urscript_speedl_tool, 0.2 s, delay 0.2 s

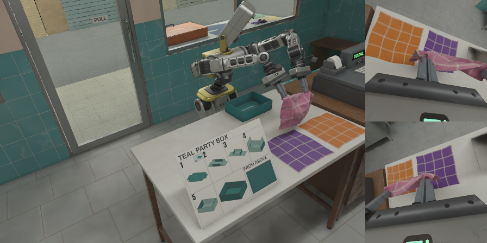R 433 629 1152, 41 81 -42, -85 17 -50, 2. L 572 659 1236, 17 81 -57, -85 -17 -50, 2. Base. Camera 1732, -6 54 84, 99 10 0

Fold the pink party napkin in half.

speedl(in_tool([0.000, 0.000, 0.000, 0.00, 0.00, 0.00]), a=5) # right
rq_move(252) # right
speedl(in_tool([0.000, 0.000, 0.000, 0.00, 0.00, 0.00]), a=5) # left
rq_move(250) # left
set_base([0.000, 0.000, 0.00])
